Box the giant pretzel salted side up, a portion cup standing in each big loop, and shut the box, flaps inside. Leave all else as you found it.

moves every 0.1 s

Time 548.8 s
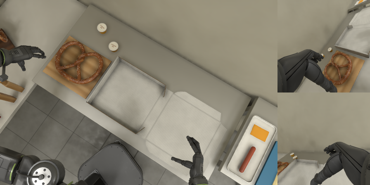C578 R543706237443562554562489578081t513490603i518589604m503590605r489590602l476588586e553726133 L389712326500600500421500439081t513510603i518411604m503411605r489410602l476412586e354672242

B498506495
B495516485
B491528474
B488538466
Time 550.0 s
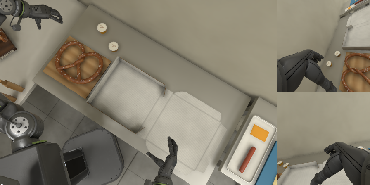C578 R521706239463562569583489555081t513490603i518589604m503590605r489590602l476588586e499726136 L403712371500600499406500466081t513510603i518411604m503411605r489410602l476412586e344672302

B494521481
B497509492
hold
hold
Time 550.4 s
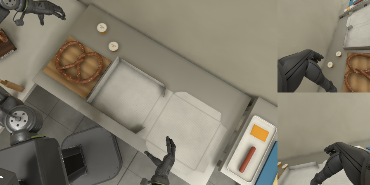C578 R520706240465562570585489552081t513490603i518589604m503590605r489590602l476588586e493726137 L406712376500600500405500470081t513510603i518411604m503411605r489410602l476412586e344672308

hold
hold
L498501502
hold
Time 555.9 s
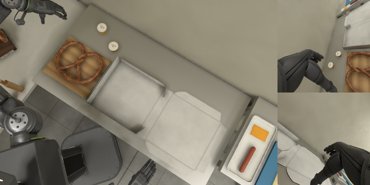C578 R508753213542579546553438558081t513490603i518589604m503590605r489590602l476588586e465725106 L408710376496600503403497475081t513510603i518411604m503411605r489410602l476412586e346670310

R500500499 L530490504509519511500e523482521
L538492503510523512500e528483524
L546496500510528513500e534484527
L554503497510532514500e540486529
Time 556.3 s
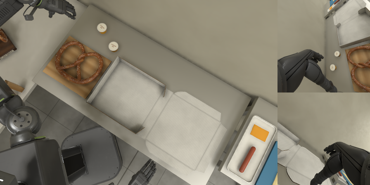C578 R508753213542579546553438558081t513490603i518589604m503590605r489590602l476588586e465725106 L420707378485597516401485500081t513510603i518411604m503411605r489410602l476412586e355664318

L560511493509535514500e545491530
L564521488507538513500e549501531
L564533482504540511500e551510530
L562544476501541509500e551521528
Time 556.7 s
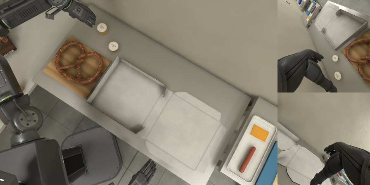C578 R509753213542579545554438558081t513490603i518589604m503590605r489590602l476588586e465725106 L441713376480592533414468539081t513510603i518411604m503411605r489410602l476412586e372663329

L555556470498541507500e547533524
L546566465495540504500e542545519
L535573461492537502500e533552513
Re500500500 L524576457489533499500e524559506
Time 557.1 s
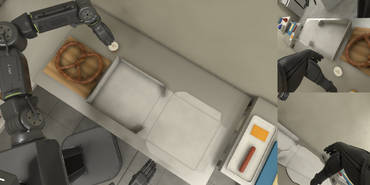C578 R509753213542579545554438558081t513490603i518589604m503590605r489590602l476588586e465725106 L457731367489592536439464571081t513510603i518411604m503411605r489410602l476412586e386676336

L514574453486528495500e511564498
L505568451484520491500e498568490
L497556452483511486500e484566482
L490540458484503483500e473561475
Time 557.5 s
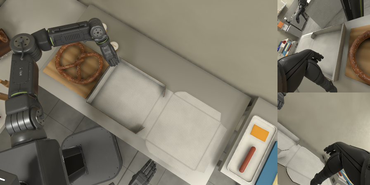C578 R509753213541579545554438558081t513490603i518589604m503590605r489590602l476588586e465725105 L463758349507598520465484592081t513510603i518411604m503411605r489410602l476412586e388698334

L482526468486495482500e463553469
L473514481489489483500e457543465
L463506494492485485500
L453500505496483488500
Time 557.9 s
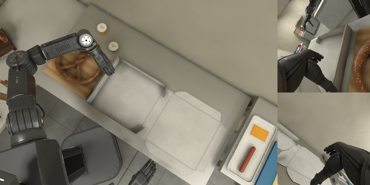C578 R509753213541579546553438558081t513490603i518589604m503590605r489590602l476588586e465725105 L456765340526596507455506589081t513510603i518411604m503411605r489410602l476412586e374714323

L444496512500482491500e450511460
L439492517503482494500e451502460
L437488519506482496500e454495462
L438485519507484499500e459491465
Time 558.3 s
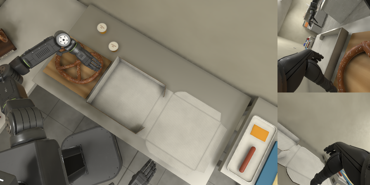C578 R509753213541579546553438558081t513490603i518589604m503590605r489590602l476588586e465725106 L437763345533593514438510578081t513510603i518411604m503411605r489410602l476412586e358717309

L442484517508486501500e465488469
L449484514507488502500e471487474
L459485511506490502500e478488479
L469488508505493502500e484490484
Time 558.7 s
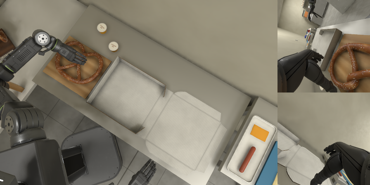C578 R508753213542579546553438558081t513490603i518589604m503590605r489590602l476588586e465725106 L420758351529592525428504569081t513510603i518411604m503411605r489410602l476412586e347713299

L480491505504496501500e490493490
hold
hold
L499499500
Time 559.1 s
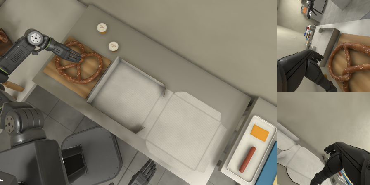C578 R508753213542579546553438558081t513490603i518589604m503590605r489590602l476588586e465725106 L414756353527591531425500566081t513510603i518411604m503411605r489410602l476412586e344711297

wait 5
L500499498
hold
hold
hold
L500516499t500498501i500502501m500502500r500502500l500501501
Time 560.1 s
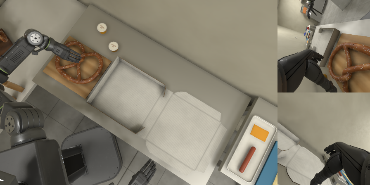C578 R508753213542579546553438558081t513490603i518589604m503590605r489590602l476588586e465725106 L414755352527591531425500566081t513510603i518411604m503411605r489410602l476412586e344711297

L500534500t500493501i500507501m500508500r500508500l500506503
L500546499t500489501i500512501m500512500r500512500l500509504
L500547499t500487500i500512500m500512500r500512500
L500534499t500495501i500501500m500501500r500505500l500504502
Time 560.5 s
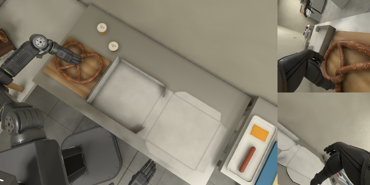C578 R508753213542579546553438558081t513490603i518589604m503590605r489590602l476588586e465725106 L414768353527591531425500566064t513499605i518423606m503422605r490422602l476420590e347716296

Lt501478499i500510500m500506500r500505500l500505502
Lt500497500i500504500m500504500
Lt501484498i500509500m500505500
Lt499507500i500498500
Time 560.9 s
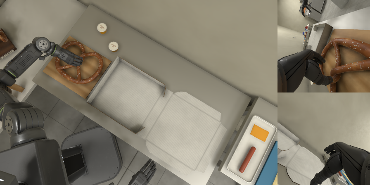C578 R508753213542579546553438558081t513490603i518589604m503590605r489590602l476588586e465725106 L414773353527591531425500566046t513487605i518430606m503427605r490426602l476425591e348718296

Lt499507500
L501509499500499500500e501500501
L503527499
L504540498500499500500
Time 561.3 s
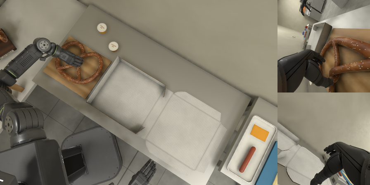C578 R508753213542579546553438558081t513490603i518589604m503590605r489590602l476588586e465725106 L414776352527591531424500565054t512493605i518427606m503427605r490427602l476425591e348719296

L504544498
L503535498
L501520499
L500508499
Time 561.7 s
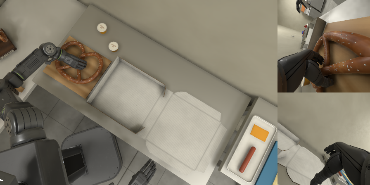C578 R508753213542579546553438558081t513490603i518589604m503590605r489590602l476588586e465725106 L415788352527591531424501565054t512494605i517427605m503427605r490427602l476425591e352724296

hold
Li502500500
hold
Lt501499500i503502500m500503500r500503500l500504500
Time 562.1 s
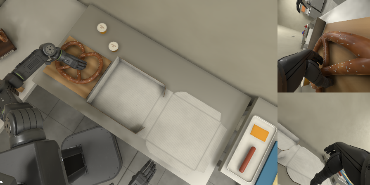C578 R508753213542579546553438558081t513490603i518589604m503590605r489590602l476588586e465725106 L415788352528591531424501565054t512494605i515428605m503428605r490427602l476425592e353724296

L500502501t501496500i503505501m500505500r500505500l500506500
L500499501i503506501m500505500r500505500l500505500
L499499501m500505500r500505500l500505500
Lt500496500i502504500m500505500r500505500l500506500
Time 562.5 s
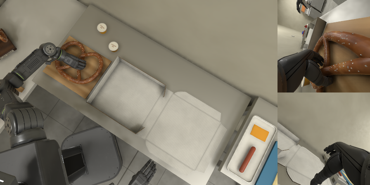C578 R509753213542579546554438558081t513490603i518589604m503590605r489590602l476588586e465725106 L415788352527591530424501565047t513490605i517429606m503434605r490433602l477433592e352724296

Lt500496500m500505500r500505500
Lt500496500m500505500r500505500l500505500
Lt500496500i501505500m500505500r500505500l500505500
Lt500496500m500505500r500505500l500506500
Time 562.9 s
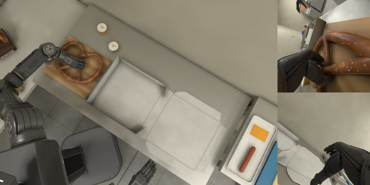C578 R509753213542579546553438558081t513490603i518589604m503590605r489590602l476588586e465725106 L415787352527591531424501565038t513486605i517430605m504440605r490440602l477440592e352724296

Lt500495500m500505500r500505500l500505500
Lt500500499m500505500r500505500l500505500
Lt500501500i500505500m500505500r500505500l500505500
Lm500506500r500505500l500505500
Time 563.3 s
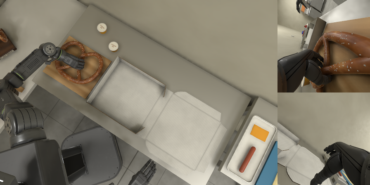C578 R509753213542579546553438558081t513490603i518589604m503590605r489590602l476588586e465725106 L415787352527591531424501565034t513486605i517431605m504447606r490446602l476446592e352724296

Li501500500m500506500r500505500l500505500
Li501499500m500506500r500505500l500505500
Lm500506500r500505500l500505500
Lm500506500l501505500
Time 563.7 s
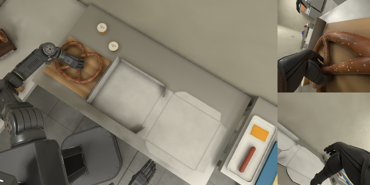C578 R508753213542579546553438558081t513490603i518589604m503590605r489590602l476588586e465725106 L415787352527591531424501565031t513486605i517431605m503453606r489450603l476453592e352724296

Lt500496499i501501500m500501499r500498499l500501500
Lt500488498i500505500m500502498l500493500
L499497500t501481496i500509499m500504497
L499492500t501478494i500512498m500507496r500501500
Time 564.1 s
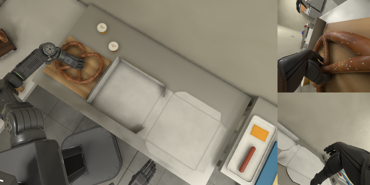C578 R508753213542579546553438558081t513490603i518589604m503590605r489590602l476588586e465725106 L415787352527591531424501565023t514480604i517437605m503452606r489447602l477448592e352724296

L500483500t500484496i500506499r500503499
L500473499t500485496i500503500m501510495r501505498
L500463498t499484496r501505498
L500456498t498481495i500508499m502513495r500503499l500501500e486480501
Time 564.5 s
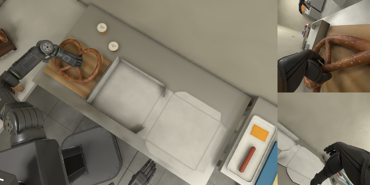C578 R509753213542579546553438558081t513490603i518589604m503590605r489590602l476588586e465725106 L415780352527591531424500565021t516479604i517439605m503453605r490449601l477447592e350721296

L500458498t497480494l500504500
L500472499
L500486499t496479494i501503499m499512495
hold
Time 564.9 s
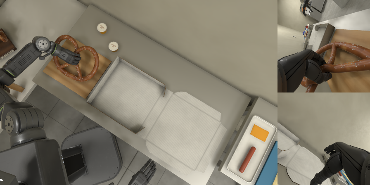C578 R508753213542579546553438558081t513490603i518589604m503590605r489590602l476588586e465725106 L415770352527591531424500565019t516480605i517443604m506454607r489448602l476450592e347716296

hold
hold
L500509500t494480494i500501500m499513493r501504499
L501519501
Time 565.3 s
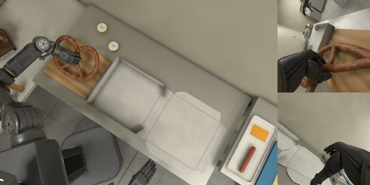C578 R508753213542579546553438558081t513490603i518589604m503590605r489590602l476588586e465725106 L415771353527591531424500565018t515479605i517443604m502454607r489448602l476450592e347717296

L501526502
L501527501
L500525500i501504499r501505498
L500521499
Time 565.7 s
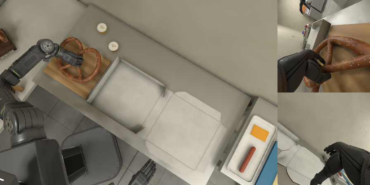C578 R509753213542579546553438558081t513490603i518589604m503590605r489590602l476588586e465725106 L416781353527591530424501565019t514479605i517440604m500455607r489448602l476450592e350721297

L500519499
L500517499
L500511499
hold
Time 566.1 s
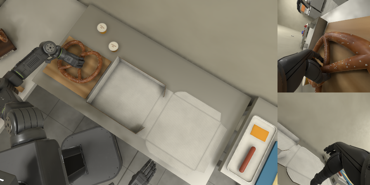C578 R509753213542579546553438558081t513490603i518589604m503590605r489590602l476588586e465725106 L416786353526591531424500565019t513479605i518441604m501454607r489448602l476450592e352723297

Lt496481494m504513493
hold
hold
L499499499t497490498i500502500m503507497r500502499
Lt501500500i500500501m500501500r500501500
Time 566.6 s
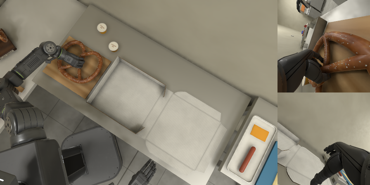C578 R509753213542579546553438558081t513490603i518589604m503590605r489590602l476588586e465725106 L416786353526591531424500565020t513479605i518441605m501454607r489448602l476450592e353723297

Lt500501500i500499500m499499500r500499500l500499500
L500499499t500501500i500499500m499499499r500499500l500498500
Lt499501500i500498500m500498499r500498500l500497500
Lt499502500i500497500m500498499r500497500l500496500
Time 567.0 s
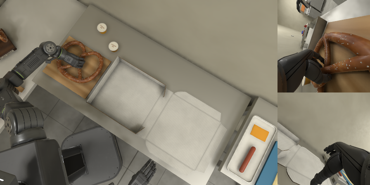C578 R508753213542579546553438558081t513490603i518589604m503590605r489590602l476588586e465725106 L416786353527591531424500565026t513483605i518439605m501451607r489445602l476448592e353724297

Lt499506499i500491500m500489499r500491500l500489500
Lt499512499i500485500m499478497r500486500l500482500
Lm502478498l500486500
Lt500505500i500494500m502488499r501492500l501492500
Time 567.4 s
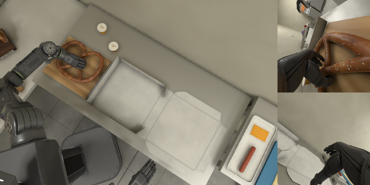C578 R508753213542579546553438558081t513490603i518589604m503590605r489590602l476588586e465725106 L416786353527591531424500565054t512494604i518424605m501430605r489432602l476431592e353724297

Lt500499500i500500501m503497500l501495500
Lt500498500i500502500
Li500504500
Li500504500
L499500499i500503500
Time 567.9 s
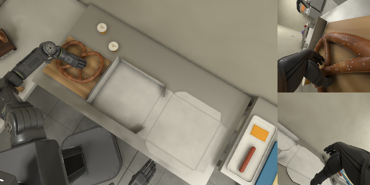C578 R508753213542579546553438558081t513490603i518589604m503590605r489590602l476588586e465725106 L416786353527591531424500565051t512492604i518428605m503429605r489429602l477427592e353724297

hold
L500502499
L500503500
L500505500
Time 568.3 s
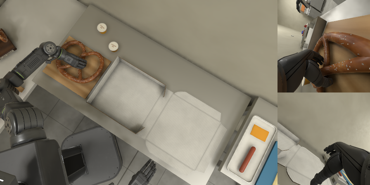C578 R508753213542579546553438558081t513490603i518589604m503590605r489590602l476588586e465725106 L416787353527591531424500565050t512492604i518429605m503429605r489429602l477427592e353724297

L500506499
L500505499
hold
hold
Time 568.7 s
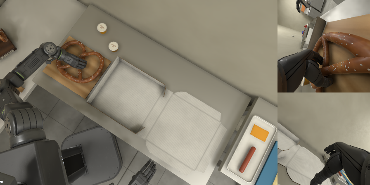C578 R508753213542579546553438558081t513490603i518589604m503590605r489590602l476588586e465725106 L416788353527591531424501565050t512492604i516430605m503429605r489429602l477427592e353724297

R500500501
hold
Li502499501
hold
Li503500501
hold
hold
hold
Li503501500
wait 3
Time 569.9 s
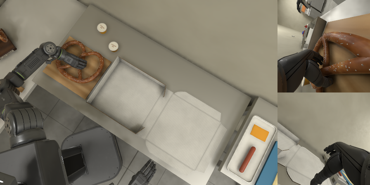C578 R508753213542579546553438558081t513490603i518589604m503590605r489590602l476588586e465725106 L416788353528591530424501565051t512492604i518429605m503429605r489429602l477427592e353725297

hold
hold
Li502502501
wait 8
L499503499t500497500i501502500m500501500r500502500
L499500498t500494500i500505499m500505500r500505500l500503500
hold
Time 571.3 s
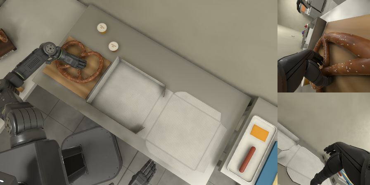C578 R509753213542579546553438558081t513490603i518589604m503590605r489590602l476588586e465725106 L416788353527591530424501565044t512488604i517431605m504432605r489432602l477429592e353724296

Lt500495500i500505500m500505500r500505500l500503499
Lt500496500i500505500m500505500r500505500l500503499
Lt500496500m500505500r500505500l500504500
Lt500501500i500505500m500504500r500506500l500505500
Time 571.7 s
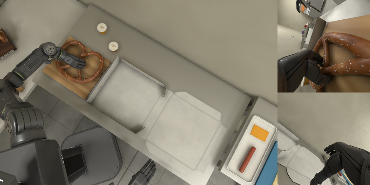C578 R508753213542579546553438558081t513490603i518589604m503590605r489590602l476588586e465725106 L415787353527591531424500565035t512485604i517436605m504438605r489438602l477434592e353724296

Lt500502500i500504500m500504500r500506500l500505500
Li500504500m500504500r500506500l500505500
Li500504500m500504500r500506500l500505500
Li500504500m500504500r500506500l500505500
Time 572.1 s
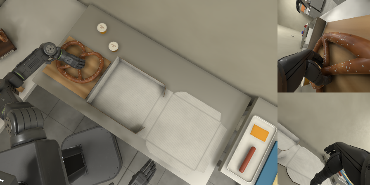C578 R508753213542579546553438558081t513490603i518589604m503590605r489590602l476588586e465725106 L416787353527591531424500565033t512487604i517440605m504443605r489446603l477440592e353724296

Li500504500m500504500r500506500l500505500
Li501504500m500504500r500506500l500505500
Li501505500m500504500r500506500l500505500
Li501500500m500504500r500506499l500505500
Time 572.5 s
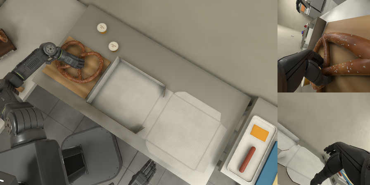C578 R509753213542579546553438558081t513490603i518589604m503590605r489590602l476588586e465725106 L416787352527591531424500565030t512487604i518442605m504447605r489452603l477446592e353724296

Li500499500m500504500r500501499l500505500
Lm500505500l500505500
Lm500505500l500505500
Lm500505500l500505500
